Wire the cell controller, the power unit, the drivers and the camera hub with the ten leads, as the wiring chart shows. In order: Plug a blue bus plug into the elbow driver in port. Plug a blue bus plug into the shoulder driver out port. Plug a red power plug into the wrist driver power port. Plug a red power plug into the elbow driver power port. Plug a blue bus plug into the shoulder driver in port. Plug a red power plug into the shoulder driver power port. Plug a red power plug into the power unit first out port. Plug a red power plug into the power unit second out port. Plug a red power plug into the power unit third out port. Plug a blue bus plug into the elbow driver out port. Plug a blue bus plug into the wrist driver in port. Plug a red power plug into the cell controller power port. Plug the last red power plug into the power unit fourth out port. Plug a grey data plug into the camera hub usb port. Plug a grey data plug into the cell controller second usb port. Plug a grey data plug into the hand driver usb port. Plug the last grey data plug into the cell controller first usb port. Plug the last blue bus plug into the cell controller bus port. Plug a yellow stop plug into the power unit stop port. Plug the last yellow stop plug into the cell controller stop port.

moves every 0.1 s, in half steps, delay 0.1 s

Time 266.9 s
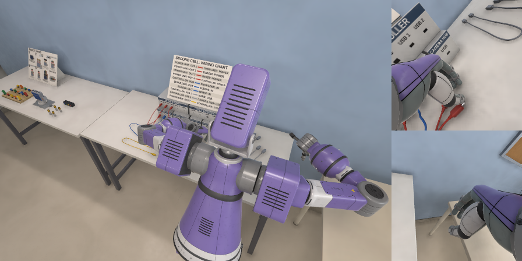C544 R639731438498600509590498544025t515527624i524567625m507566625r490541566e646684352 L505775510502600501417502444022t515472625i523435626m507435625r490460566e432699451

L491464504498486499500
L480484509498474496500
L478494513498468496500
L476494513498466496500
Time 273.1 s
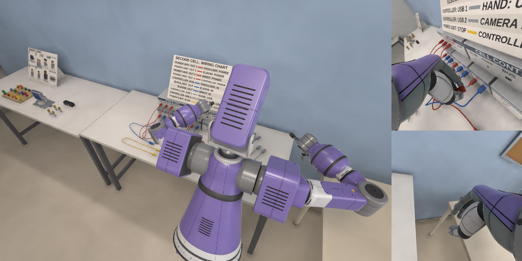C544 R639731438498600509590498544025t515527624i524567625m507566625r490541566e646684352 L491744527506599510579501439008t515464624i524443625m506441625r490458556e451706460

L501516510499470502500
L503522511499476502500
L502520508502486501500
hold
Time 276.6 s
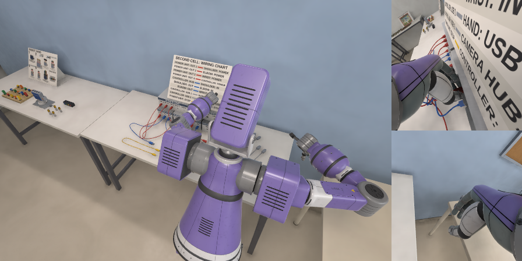C544 R639731438498600509590498544025t515527624i524567625m507566625r490541566e646684352 L497748544505599510593499462007t513464624i523443625m506440625r490457556e474703468

L504502500
L504498500
Lt506479492i498512495m500509496
hold
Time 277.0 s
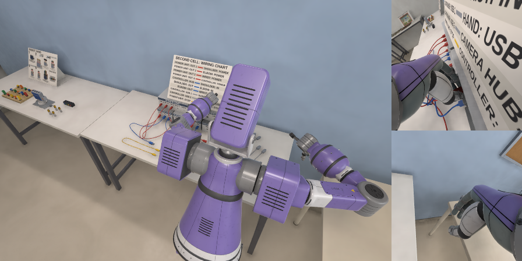C544 R639731438498600509590498544025t515527624i524567625m507566625r490541566e646684352 L498748544505599510593500462007t514464624i523443625m506440625r490457556e475703468

hold
hold
L503498502t506475490i497515494m500511495
L505498503500500500500t507470485i497518492m499514493
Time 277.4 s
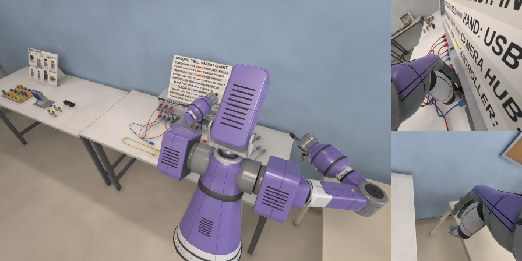C544 R639731438498600509590498544025t515527624i524567625m507566625r490541566e646684352 L498748544505599510593500462007t514464624i523443625m506440625r490457556e475703468

L508498507t507469485
L511498509
L512498512i494519491
L513498513
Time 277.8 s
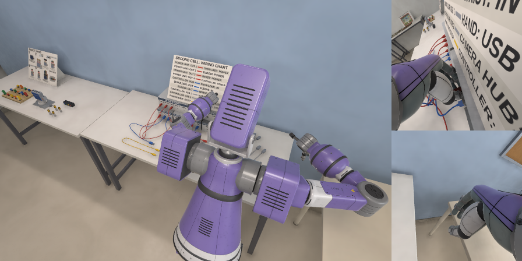C544 R639731438498600509590498544025t515527624i524567625m507566625r490541566e646684352 L498748544504599510593500463007t513463624i526443625m506440625r490457556e477703469

L514498511t510469485m500515493
L512500507i504516494m500513494
L513500505
L516500505
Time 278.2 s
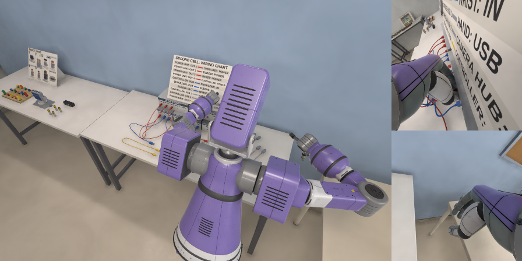C544 R639731438498600509590498544025t515527624i524567625m507566625r490541566e646684352 L499748545504599510593500463007t511463623i519441625m506441625r490457556e478702469

Li500519491m500514493
L518500506
Lt511470486i498521491
Lt506470486i497518493
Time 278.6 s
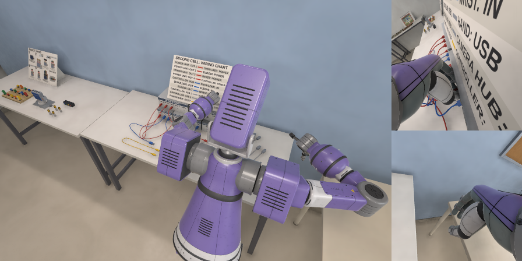C544 R639731438498600509590498544025t515527624i524567625m507566625r490541566e646684352 L499748545503599510593500464007t513463623i524441625m507441625r490457556e479702469

hold
hold
hold
L515494509
